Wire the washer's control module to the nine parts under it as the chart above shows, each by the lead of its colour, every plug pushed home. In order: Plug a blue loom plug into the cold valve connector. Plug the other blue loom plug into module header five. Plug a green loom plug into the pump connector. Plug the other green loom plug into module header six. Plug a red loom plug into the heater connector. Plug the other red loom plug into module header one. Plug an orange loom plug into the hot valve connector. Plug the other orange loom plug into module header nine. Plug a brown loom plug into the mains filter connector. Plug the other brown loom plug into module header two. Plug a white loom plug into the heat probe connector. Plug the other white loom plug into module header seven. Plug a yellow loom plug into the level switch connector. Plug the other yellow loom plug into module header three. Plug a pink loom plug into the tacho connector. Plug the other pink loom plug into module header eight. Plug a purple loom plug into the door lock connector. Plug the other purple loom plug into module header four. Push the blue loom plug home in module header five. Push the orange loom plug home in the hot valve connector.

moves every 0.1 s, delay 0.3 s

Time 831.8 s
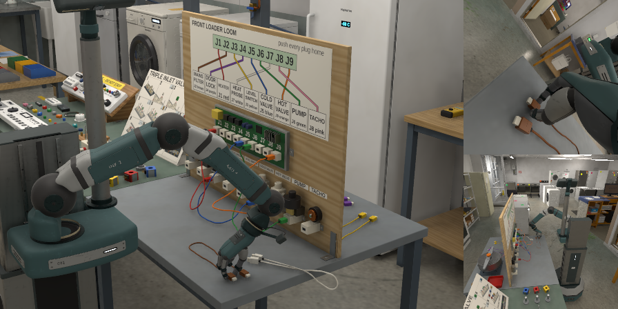C519 R496743692489597520413500451005t515532624i516560626m506544571e458635684

R500494500t502518494i503482493m500500497
R500485500t502516495i503484494m500500497
R499470500501499499500t501510497i501490497m500500497
R497457502501498498500t501508498i500492498
R493447507504495495500m500501498
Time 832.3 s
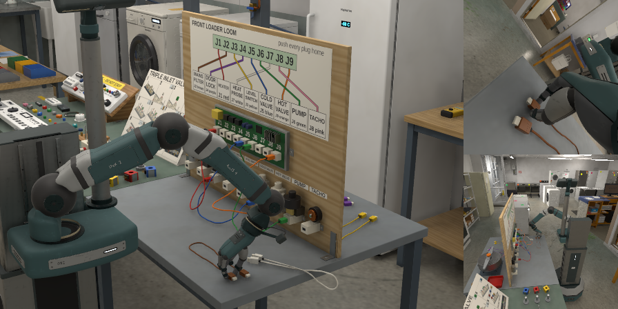C519 R496742692489597520413500451005t515532624i516559625m507544566e458634684

R490441513506491491500t501509498i501490497
R486440518508488488500t501511497i502488496
R483442520510485486500t501513496i502487495
R483443520510484485500t502515495i503485494
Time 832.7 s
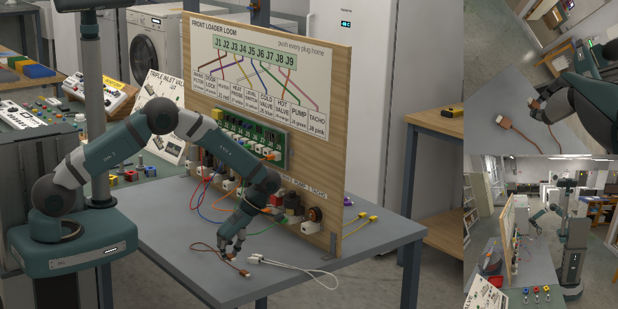C519 R495725693492597522415505448006t515532624i515560626m507544564e450621683

R483442520510484485500t502517495i503484494
R484443520510483485500t502519494i503482493
R486443519509483485500t502518494
R490442517510483483500
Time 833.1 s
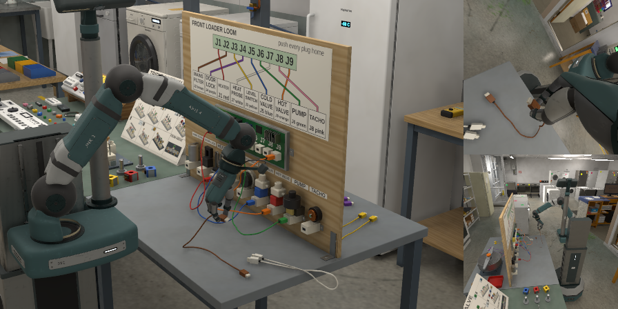C519 R489699703507593535431530434005t515532624i516559626m507545563e427600681

R495443515510482481500
R502444512510483479500
R508445509509484477500
R511447507508485476500t502515495i503485495
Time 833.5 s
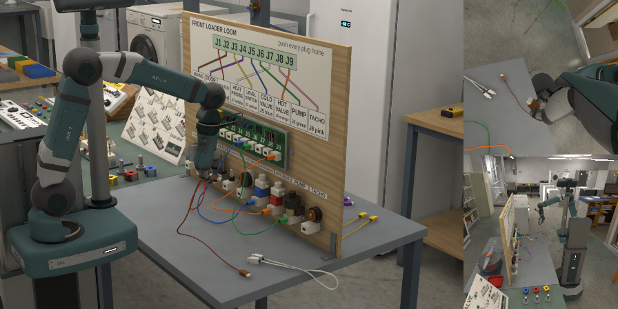C519 R483674712518584551460554426005t515532624i516559625m507545563e403589675

R513448507507486475500t502514496i502487496
R514449507506486474500t502515495i503485494
R514449507504486473500t502513496i502486495
R515449507503487473500t502515495i502484494
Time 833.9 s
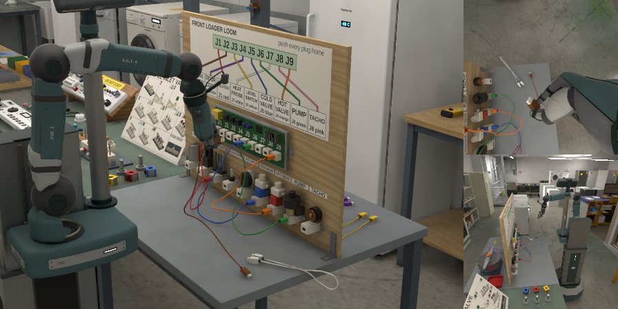C519 R487649717530568567500570429005t515532624i516559626m507545563e386587668

R515449505502489472500t502517494i502483493
R519451498501492471500t502518494i503482493
R523455488499495472500
R528464472498500474500
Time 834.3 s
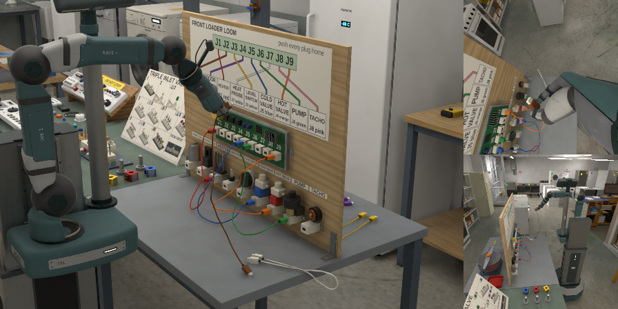C519 R493626720538551577542565437005t516532624i516559626m507545563e377587664

R531474459497505478500
R531481450496509481500
R529485444496510483500
R525487441495511484500
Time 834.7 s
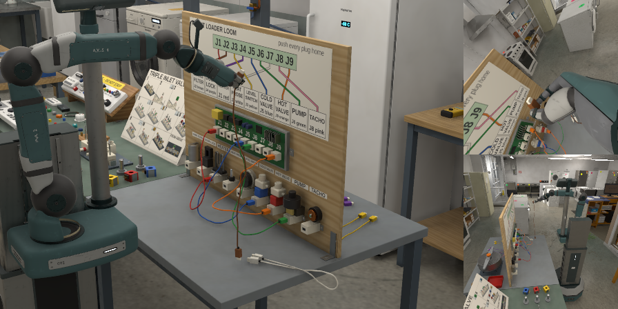C519 R503606715550535580569540440005t516532624i516559625m507545563e372587663

R522488442495511485500
R517491451495510488500
R511495462496507492500
R506498478498504496500
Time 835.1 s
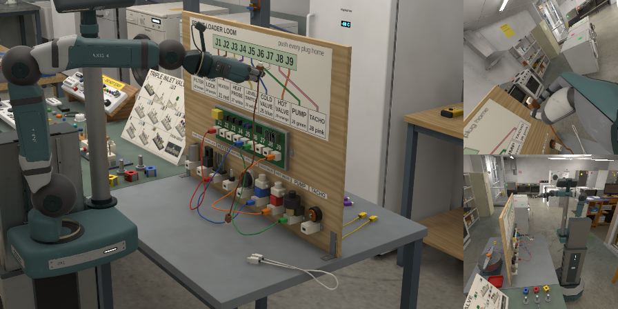C519 R514599696565526571569519430005t516532624i516559625m507545563e372587665

Rt502515495i502485495
R500500497t501510497i501490497
Rt501508498i501492498
hold
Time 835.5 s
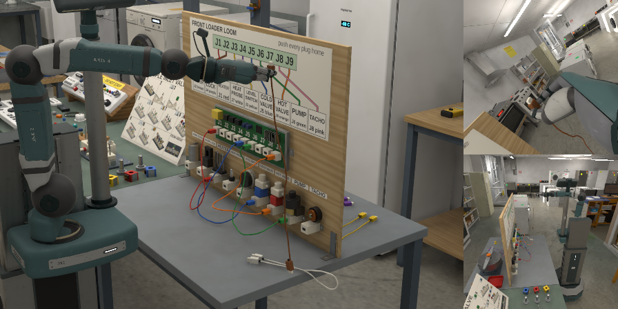C519 R521595678576520561562503422005t516532624i516559625m507545563e374587666

R500500499500500500500
R500500499
R500500499
R500500499
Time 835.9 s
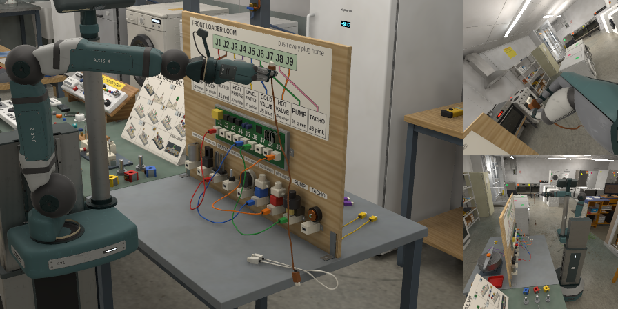C519 R521595677577519561562503421006t516532624i515560626m507545563e374587666

hold
hold
hold
hold
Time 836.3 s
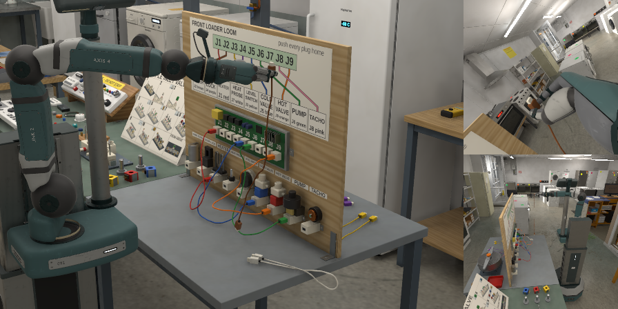C519 R521595677577520561561503421006t516532624i515560626m507545563e374587667

hold
hold
hold
hold
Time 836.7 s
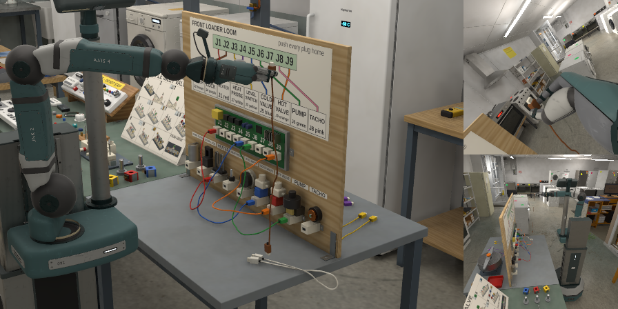C519 R521595677577520561561503421006t516532624i515560626m507545563e374587667

hold
hold
hold
hold
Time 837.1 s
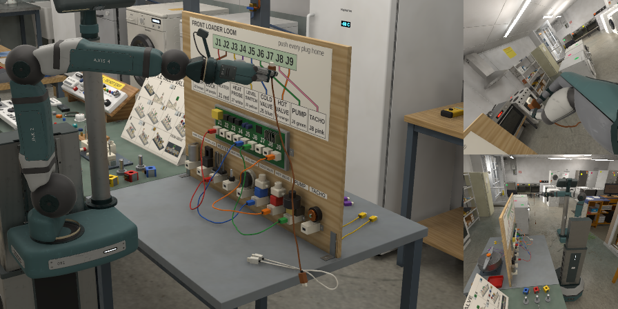C519 R521595677577520561561503421006t516532624i515560626m507545563e374587667

hold
hold
hold
hold
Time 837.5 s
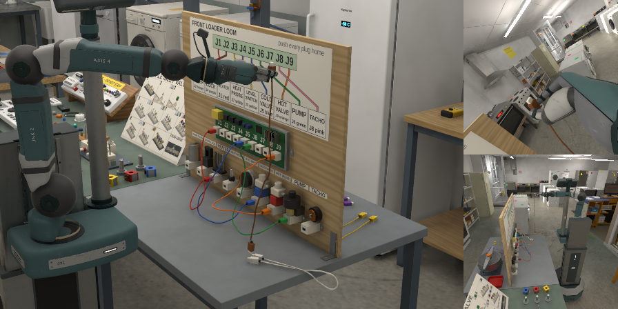C519 R521595677577520561561503421006t516532624i515560626m507545563e374587667

hold
hold
hold
hold
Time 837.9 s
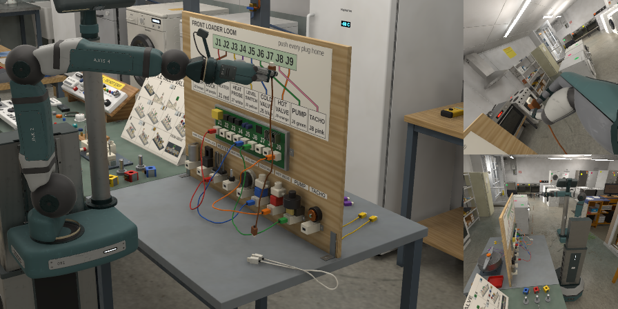C519 R521595677577520561561503421006t516532624i515560626m507545563e374587667

hold
hold
hold
hold
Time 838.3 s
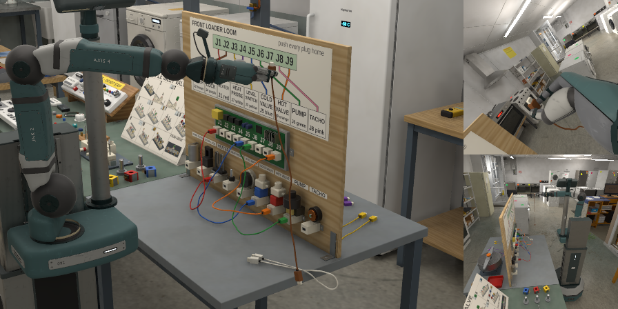C519 R521595677577520561561503421006t516532624i515560626m507545563e374587667

B497500501
B486500507
R499500501500500500500 B472500515
B462499521
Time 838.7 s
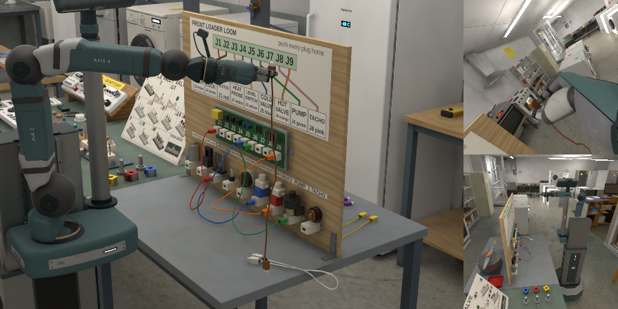C519 R521595677577520561561503421006t516532624i515560626m507545563e374587667

B463499522
B473500514
B488500505
B493500501
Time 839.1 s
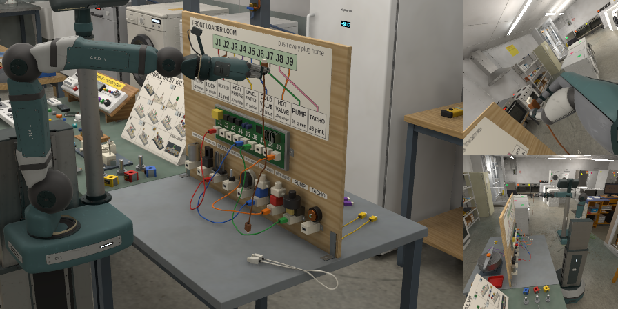C519 R515595691575520564564503424006t516532624i515560626m507545563e369587675

B487500501
B475500501
B465500502
B456500502
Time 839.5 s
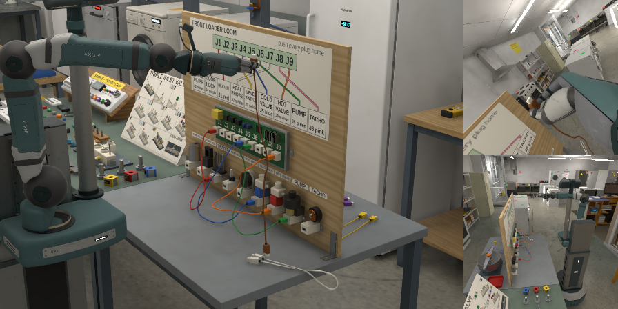C519 R511595701573520565566503425006t516532624i515560626m507545563e365587682

B449500503
R499499501 B443500503
B439500504
B435500504
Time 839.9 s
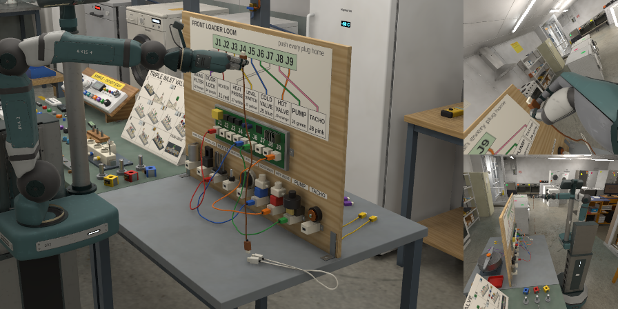C519 R503595713573520566567503426006t516532624i515560626m507545563e356587693

B433500504
B431500504
B432499505
B434499504
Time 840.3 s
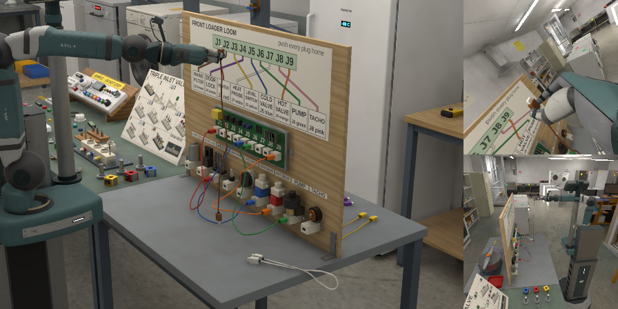C519 R489595733572520566567503426006t516532624i515560626m507545563e341587714

B438500502
B442500501
B449500503
B456500503
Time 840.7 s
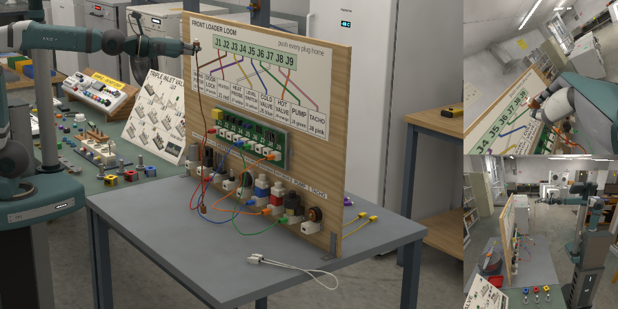C519 R469595762571520568569503427006t516532624i515560626m507545563e323587738

B464500502
B472500502
B482500501
B492500500
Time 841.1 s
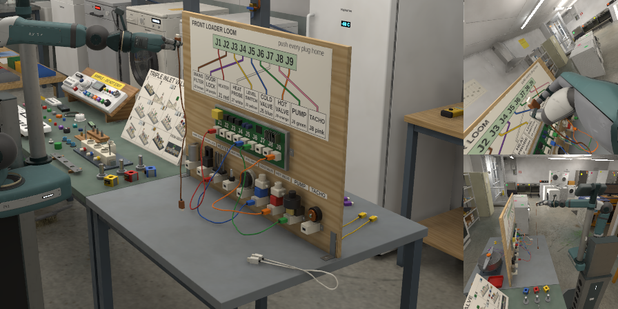C519 R455594781571520568569503427006t516532624i515560626m507545563e309587756

B496500499
B492500497
B484500494
B476500491
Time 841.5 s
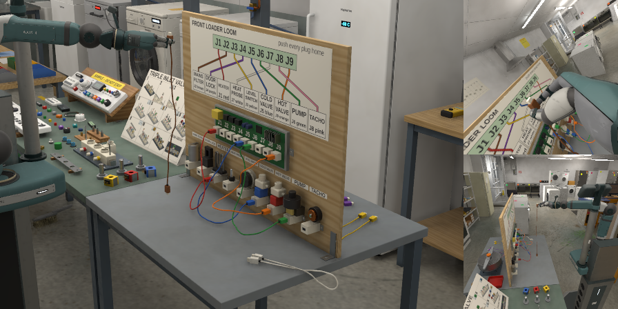C519 R449594788571520568569503428006t516532624i515560626m507545563e304587763

B468500488
B462500485
B456501483
B450501481
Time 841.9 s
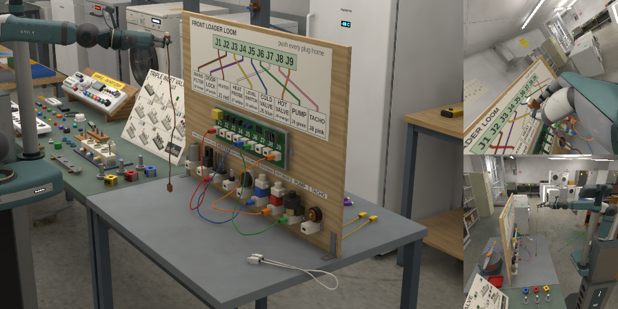C519 R446595791571520567568503427006t516532624i515560626m507545563e300587768

Rt500508498i502490497 B445501481
B441501480
R500500499 B437501477
B433501476
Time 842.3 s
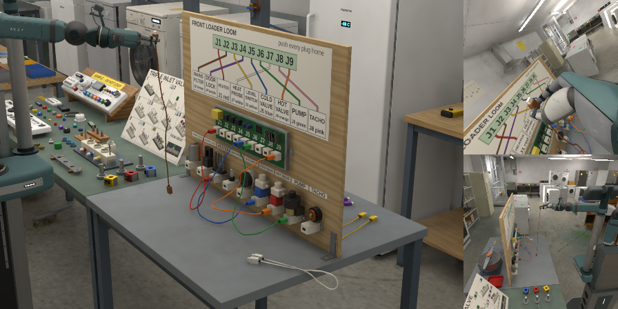C519 R437595797574520564565503424006t516532624i515560626m507545563e288587783

B431501475
B429502474
B428502473
B428502475
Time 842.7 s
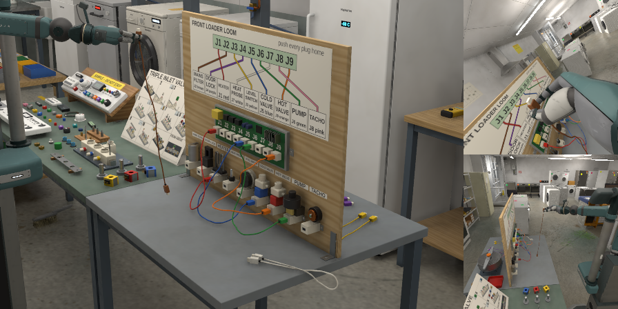C519 R420595812579520558559503419006t515531624i516560626m507545563e273587806

B429502476
B431502476
R500500499 B433501477
B437501478
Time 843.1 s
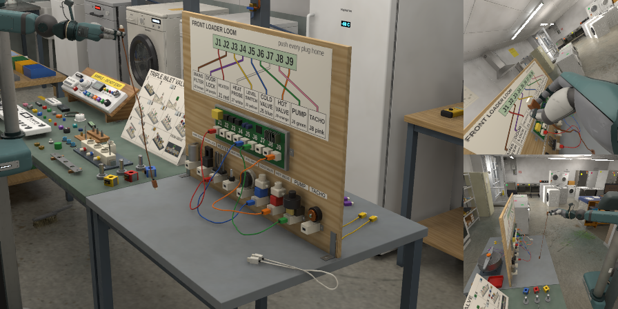C519 R404595828583520552552503415006t515531624i516560626m507545563e257587834

B440501478
B445501480
B450501482
R501500500 B457501484
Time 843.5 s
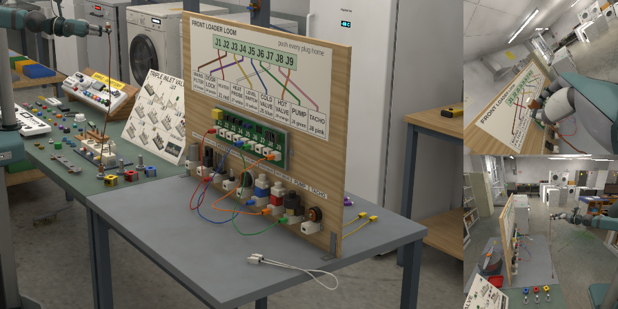C519 R391595845587520546546503411006t515531624i516560626m507545563e244587861

B462501487
B469501490
B476500492
B484500495
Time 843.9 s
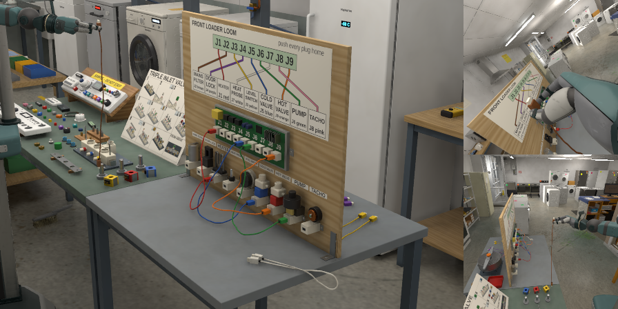C519 R381595857589520541541503409006t515531624i516560626m507545563e236587882

Rt502509498i501491497 B491500497
hold
hold
hold
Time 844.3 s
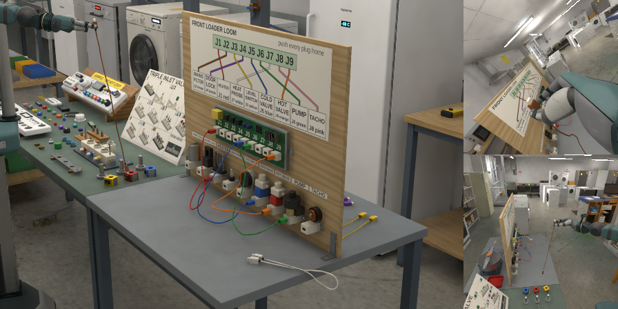C519 R377594864590520539539503408006t515531624i516560626m507545563e232587892

hold
hold
hold
hold
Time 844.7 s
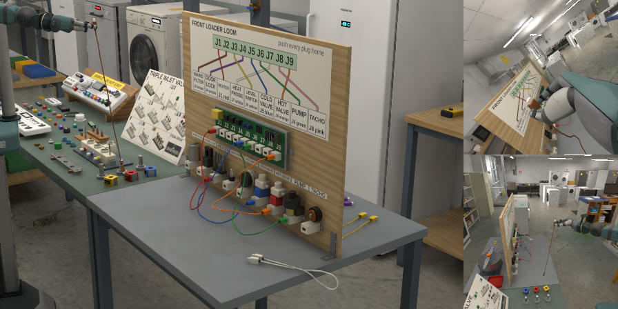C519 R377595864590520538538503408006t516531624i516560626m507545563e232587893

hold
hold
hold
hold
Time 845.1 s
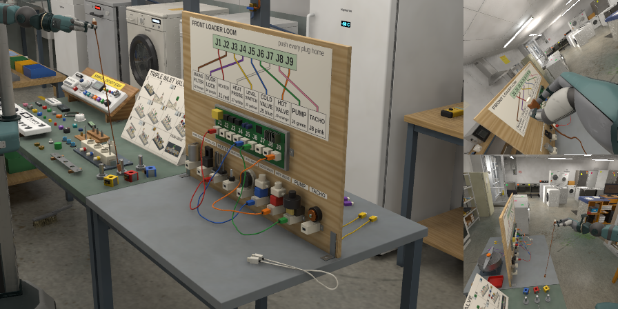C519 R377595864590520538538503408006t516531624i516560626m507545563e232587893

hold
hold
hold
hold
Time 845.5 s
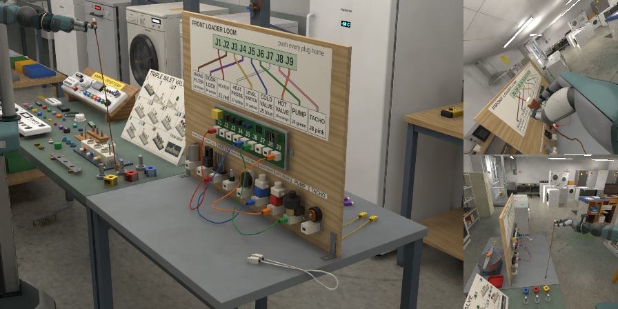C519 R377595864590520538538503408006t516531624i516560626m507545563e232587893

hold
hold
hold
hold
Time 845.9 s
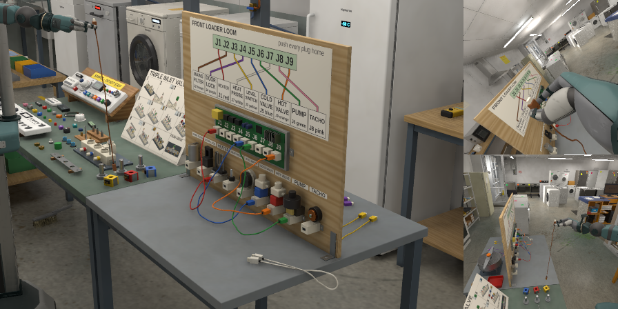C519 R377595864590520538538503408006t516531624i516560626m507545563e232587893

hold
hold
hold
hold
